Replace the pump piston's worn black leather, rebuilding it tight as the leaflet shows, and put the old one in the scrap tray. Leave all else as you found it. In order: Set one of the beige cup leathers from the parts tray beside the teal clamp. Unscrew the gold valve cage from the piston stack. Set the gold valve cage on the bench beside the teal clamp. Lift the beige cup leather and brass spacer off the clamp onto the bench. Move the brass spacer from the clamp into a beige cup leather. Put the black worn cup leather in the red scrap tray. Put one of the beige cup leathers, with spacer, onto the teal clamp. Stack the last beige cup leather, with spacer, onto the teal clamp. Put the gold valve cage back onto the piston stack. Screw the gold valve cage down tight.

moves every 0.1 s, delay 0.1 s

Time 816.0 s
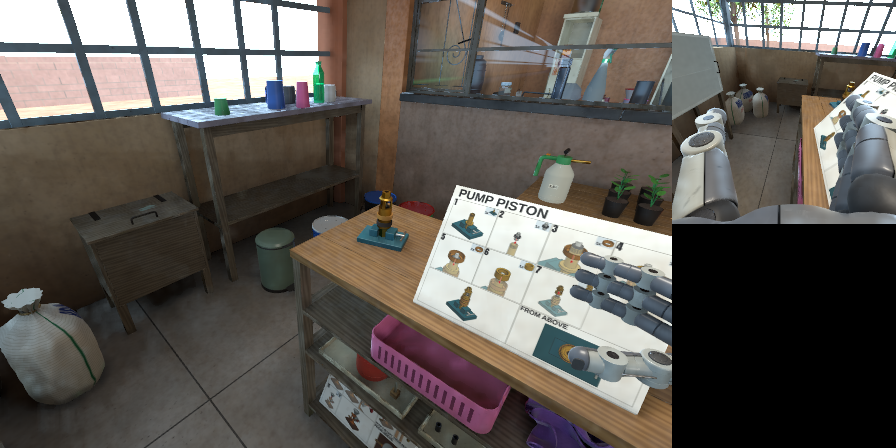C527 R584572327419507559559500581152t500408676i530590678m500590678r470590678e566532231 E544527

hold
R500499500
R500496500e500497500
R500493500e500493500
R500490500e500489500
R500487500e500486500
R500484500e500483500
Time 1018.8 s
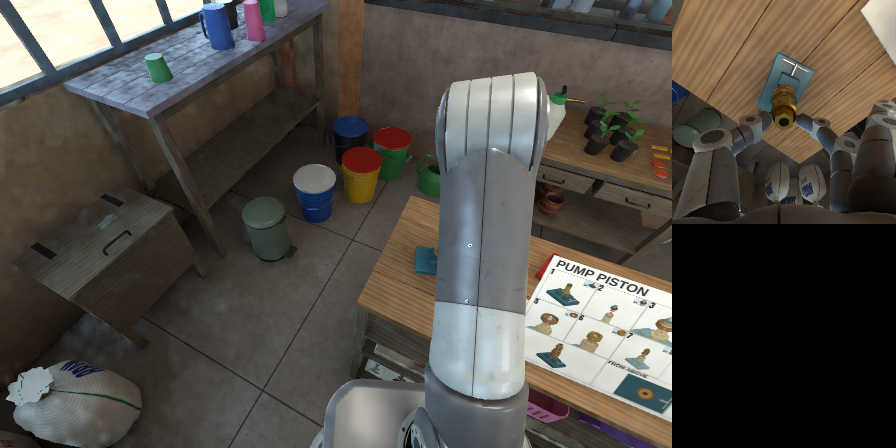C550 R585676393501600500531500405033t500471675i530617663m500527678r470618663e543548325 E504550

R500500500500450500500r500505496
R500500499500450500500i500505496r500504496
R500500500500450500500t500499501i500504496
R500500500500450500500
R500500500500450501500
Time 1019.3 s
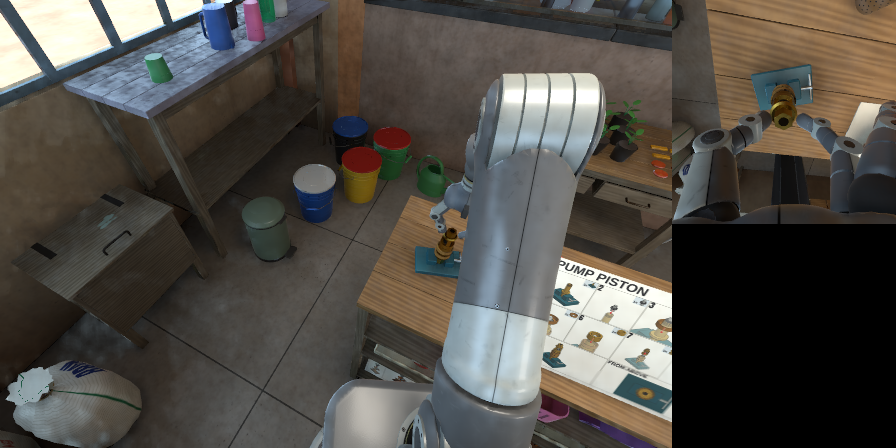C550 R585676393500600500596499472034t500471676i530622659m500528678r470623658e552546322 E504550

R500499500500450501500
R500499500500450500500
R500500500500450500500e518499494
R500500499500450500500
R501500499500451500500
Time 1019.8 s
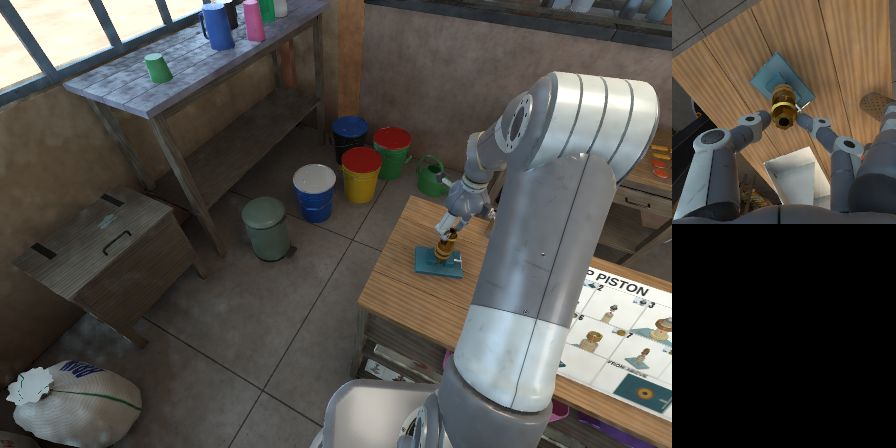C550 R585676393500600500576500565035t500470676i530624657m500528678r470624657e561545319 E504550

R500500500500450500500
R500500500500450500500
R500500500500450500500
R500500500500450500500
R500500500499450500500
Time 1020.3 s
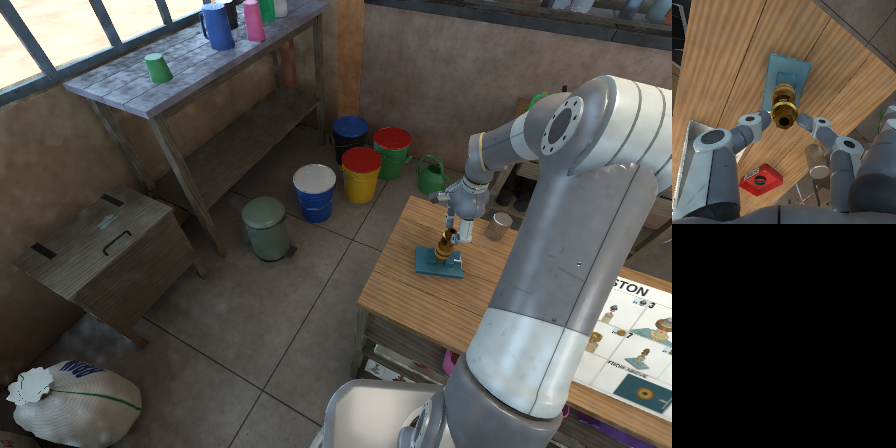C550 R585676393500600500489500599035t500470676i530624657m500528678r470624657e569545316 E504550

R500500500499450500500
R500500500500450500500
R501500500500450500500
R500500500500450500500
R500500500500450500500
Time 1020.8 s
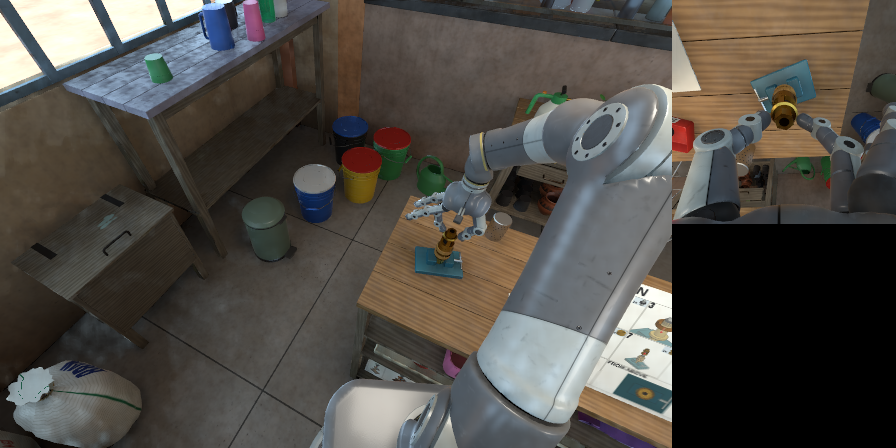C550 R585676393500600500411500546035t500470676i530624657m500528678r470624657e577547314 E504550

R500500500500450500500e517506495
R500500500500450500500
R500501500500451500500
R500500500500454500500e518508495
R500500500500472500500
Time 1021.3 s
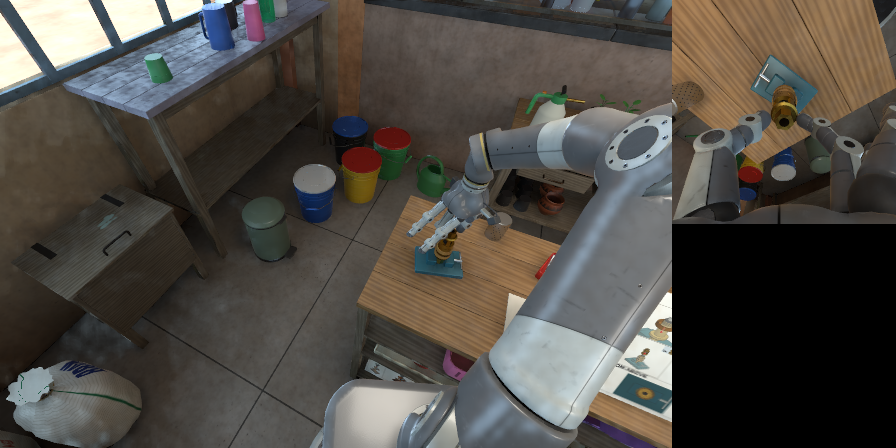C550 R585676393500600500412500452035t500470676i530624657m500528678r470624657e585550311 E504550

R501500500500491500500
hold
hold
R500500500500499500500t500505500m500495500
R500499500500498500500t500513500m500487500
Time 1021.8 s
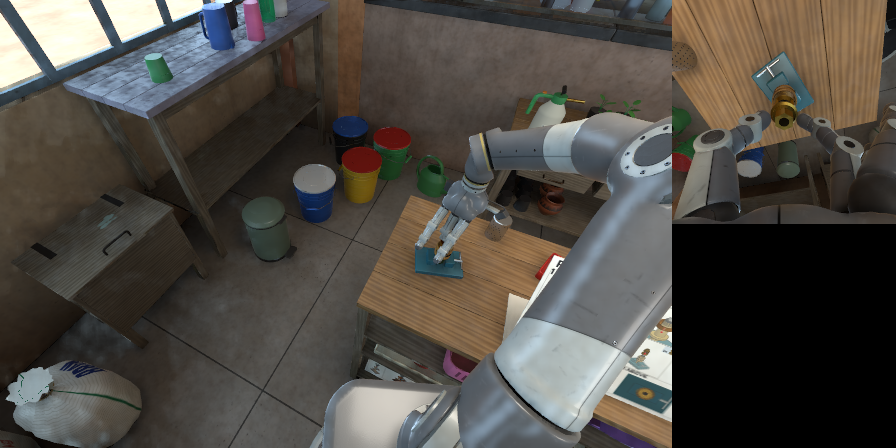C550 R585676393500600500427500431035t500470676i530624657m500528678r470624657e589552310 E504550

Rt500504499m500498499
Rt500510497i500497503m500487495r500497503
Rt500518492i500494505m500472487r500494505
R500501500500504500500t500528487i500493506m500458478r500493506
R500500500500522500500t500529486i500492506m500457476r500492506
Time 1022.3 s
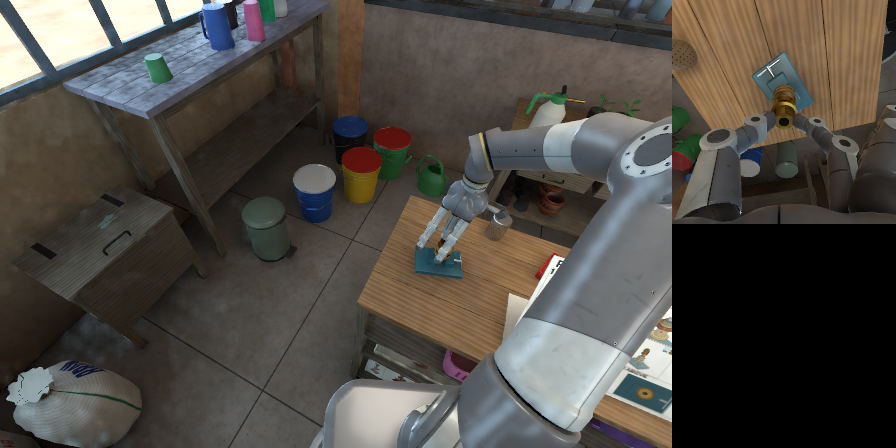C550 R585676393500600500428500430019t500478675i530622659m500520677r470622659e589552310 E504550

R500500500500541500500i500492506r500492506
R500500500500550500500i500492506r500492506
R500500500500552500500i500492505r500492505
R500500500500552500500i500492505r500492505
R500500500500553500500i500492505r500492505
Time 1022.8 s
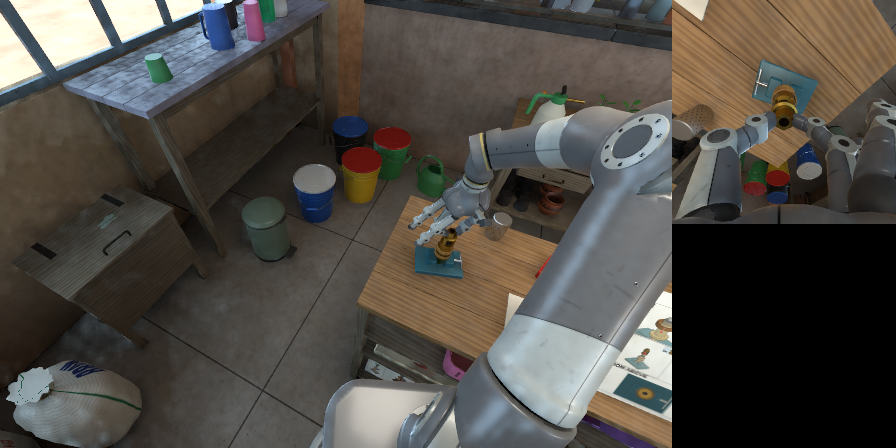C550 R585676393500600500400500496017t500479675i530610668m500519677r470610668e583549312 E504550

R500500500500553500500i500492505r500492505
R500500500500553500500i500493504r500492504
R500500500500552500500
R500500500500552500500
R500500500500553499500i500498501r500497501e487497503
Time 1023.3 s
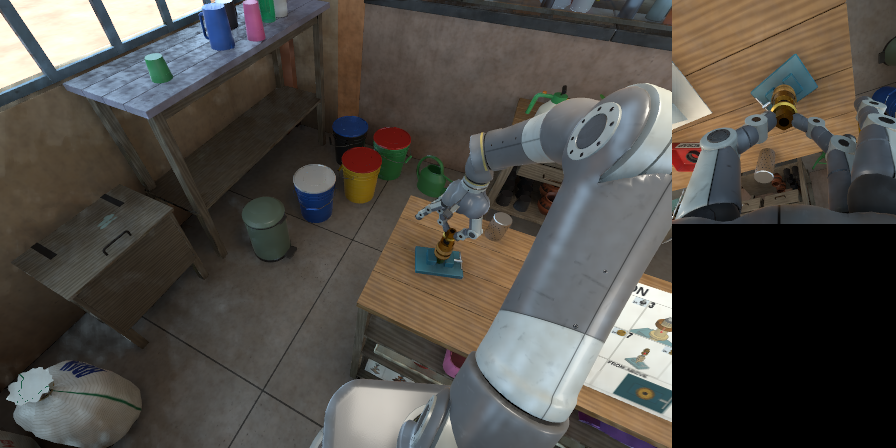C550 R585676393500600500445500583017t500479675i530599675m500519677r470598675e575547315 E504550

R500500500500553499500
R500500500500553500500
R500500500500552500500
R500500500500552500500
R500500500500553500500
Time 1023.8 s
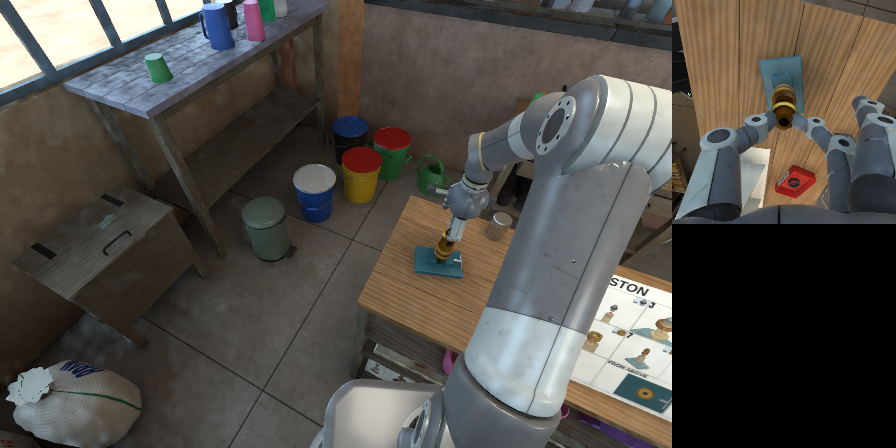C550 R585676393500600500543500590017t500479675i530597676m500519677r470595676e566545317 E504550

R500500500500553500500
R500500500500553500500
R500500500500552500500
R500500500500552500500
R500500499500553500500
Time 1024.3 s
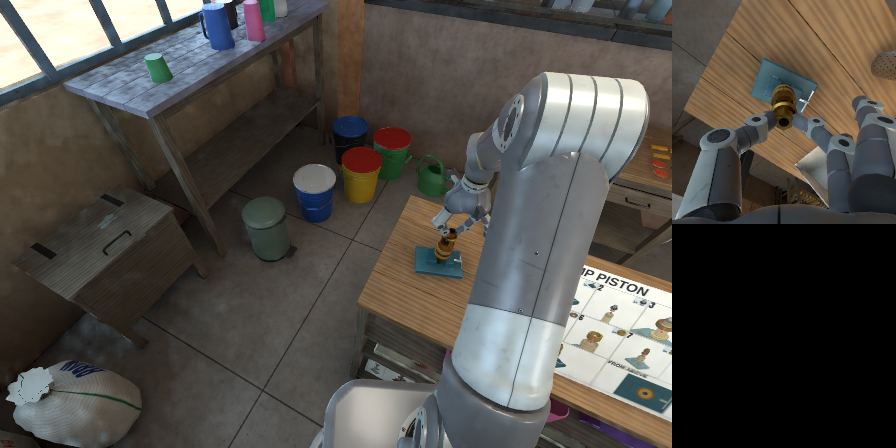C550 R585676393500600500599500510017t500479675i530597676m500519677r470595676e557545320 E504550

R500500499500553500500
R500500500500552500500
R500500500500552500500
R500500500500553500500e485503505
R500500500500553500500
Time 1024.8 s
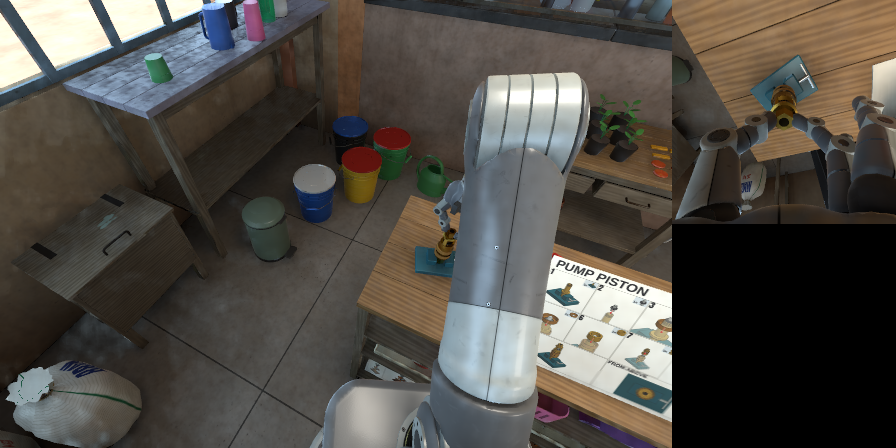C550 R585676393500600500561500421017t500479675i530597676m500519677r470595676e548547324 E504550

R500500499500552500500
R500500500500552500500
R500500500500553500500
R500500499500550500500t500524489m500465483
R500500500500532500500t500509497m500486495
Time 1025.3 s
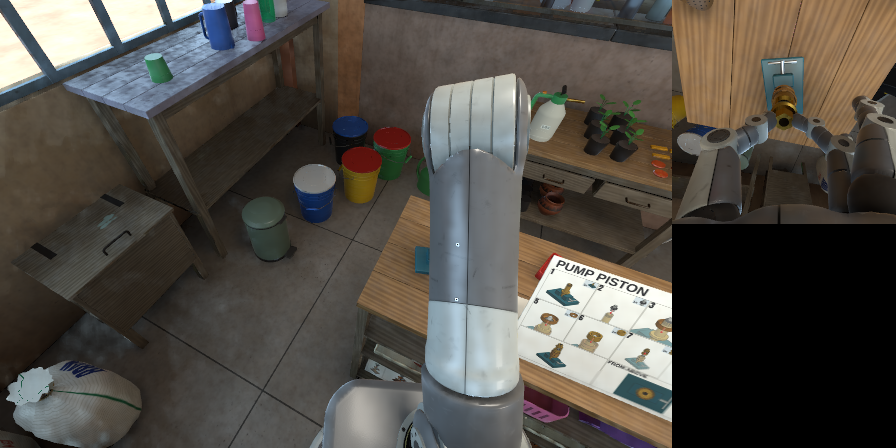C550 R585676393500600500463500407017t500479675i530597676m500519677r470595676e538550327 E504550

Rt500499500m500501500
Rt500498500m500502500
R500500500500496500500t500497500m500502500
R500500500500479500500t500496500m500503500
R500500500500460500500t500495500i500512493m500505500r500514493e518492493
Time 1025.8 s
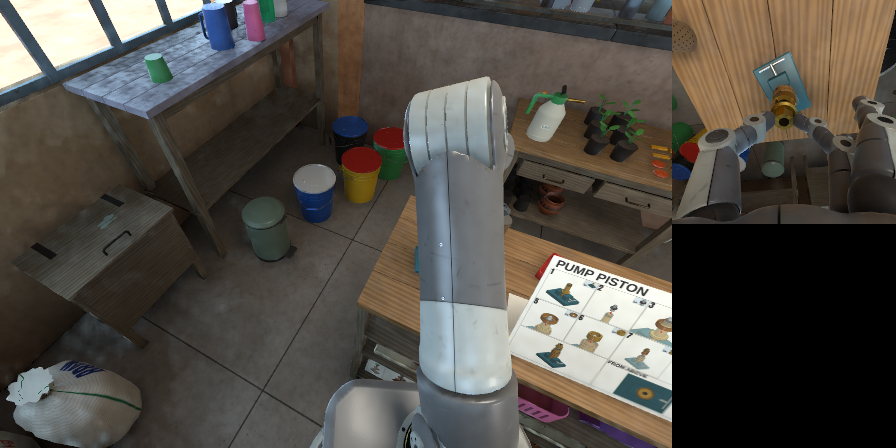C550 R585676393500600500440500420023t500476675i530597676m500522677r470595676e535551328 E504550

R500500499500451500500i500520488r500517491
R500500500500450500500t500497500i500520487r500516490
R500500500500450500500i500512491r500516489
R500499500500450500500i500506495r500513490
R500499500501450500500i500505496r500509493
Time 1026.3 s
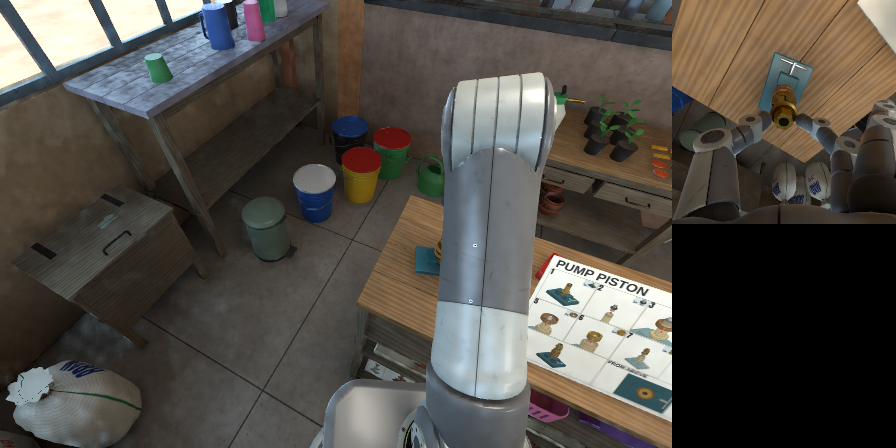C550 R585676393500600499524499403033t500471676i530618663m500527677r470615665e544548325 E504550

R500500500500450500500i500508493r500503497
R500500500500450500500i500505496r500504496
R500500500500450501500i500503497r500503497
R500500499500450501500r500504496
R500500500500450500500i500502498
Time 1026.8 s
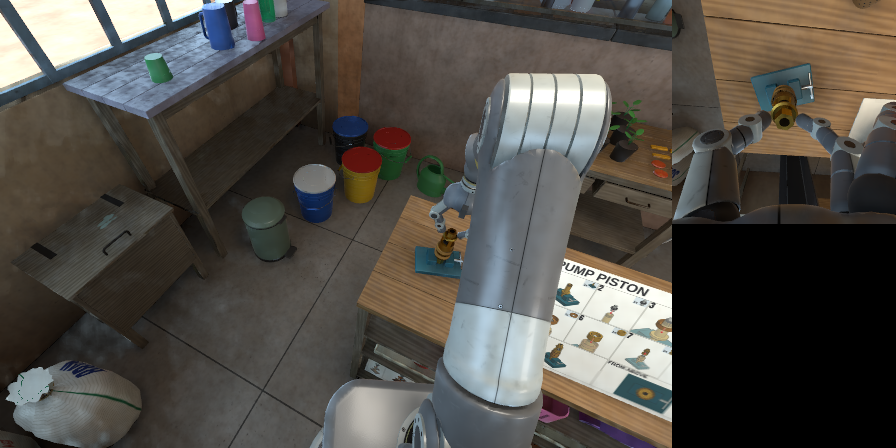C550 R585676393500600500594500466033t500471676i530623658m500527677r470621660e553546322 E504550

R500500500500450500500i500504497e518498494
R500500500500450500500r500503497
R501499499500450500500i500502498
R500500500500453500500
R500500500500470500500r500503497
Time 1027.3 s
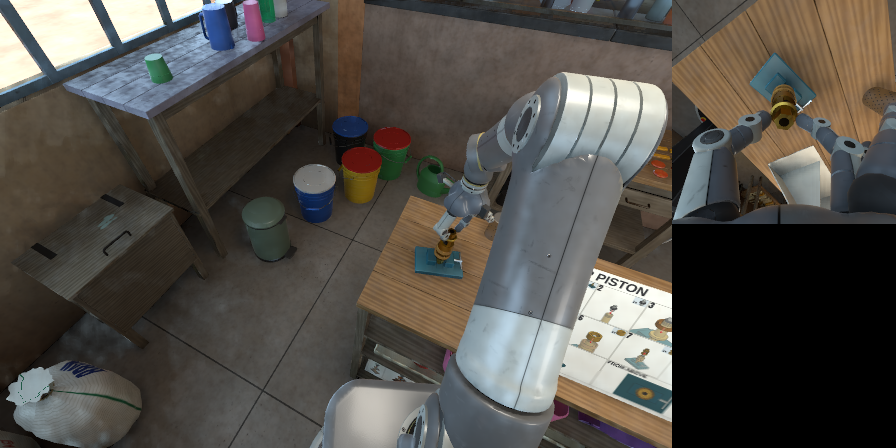C550 R584676393500600500580500560033t500471676i530625657m500527677r470621660e562545319 E504550

hold
R500500500500499500500
Rr500503497
Rt500503500m500498500r500505495
R500500500500500500500t500511500m500490500
